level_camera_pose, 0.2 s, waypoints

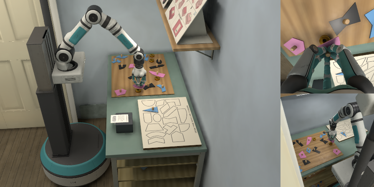R -17 1264 1801, 0 100 1, 47 1 -88, 10, tips 0 -12 146, 14 -5 146, 9 12 147, -7 10 146, -10 -3 146. Base. Camera 1353, 0 60 80, 100 1 0
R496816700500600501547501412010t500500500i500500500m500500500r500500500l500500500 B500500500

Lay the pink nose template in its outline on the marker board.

R501816688500600500540500409000t500512493i482506489m489484489r511487489l518506488 B499501500
